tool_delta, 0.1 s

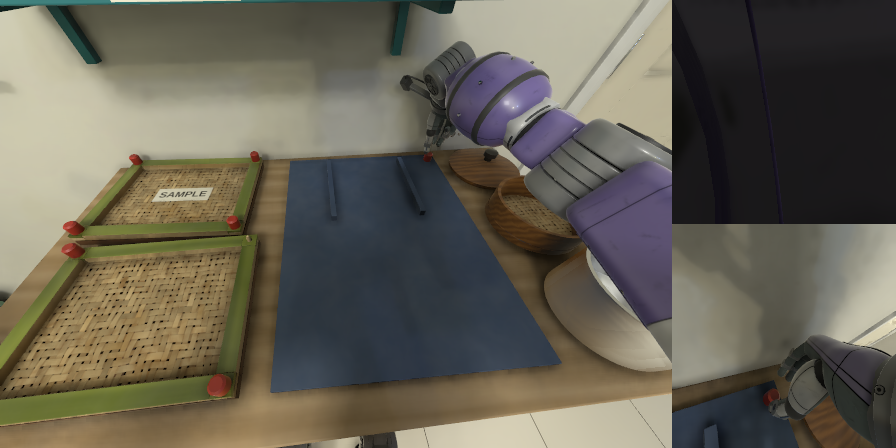R 267 331 567, 0 100 -1, 68 1 74, 37, tips 15 20 125, 23 72 125, 6 73 125, -10 40 66. L -489 250 -31, 24 94 25, -65 34 -68, 92, tips 15 7 125, 21 -100 126, 4 -100 125, -12 -101 122. Base. Head -5 50. Camera 387, 0 77 64, 100 0 0

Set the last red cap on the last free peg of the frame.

R500501502499500500499t500500500r500500500 L500500500500500500501t500500500i500500500m500499500r500500500 B500500500 E500500
